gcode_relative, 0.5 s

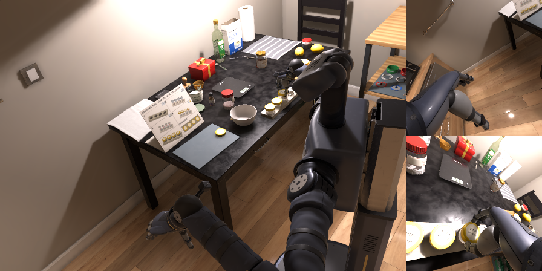R 354 -742 824, 1 -1 -100, 65 -76 1, 47, tips 16 17 124, 24 79 125, 6 79 125, -10 42 56, -22 42 51. L 431 399 1028, 0 0 -100, -99 17 0, 96, tips 15 12 123, 21 -106 124, 4 -106 125, -13 -107 122, -28 -104 102. Base. Camera -2 894 1875, 38 -69 -61, -92 -37 -15

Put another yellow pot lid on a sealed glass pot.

T1 G91 G1 X1.7 Y-4.3 Z-5.7 A6.2 B5.3 C0.3 S32.6
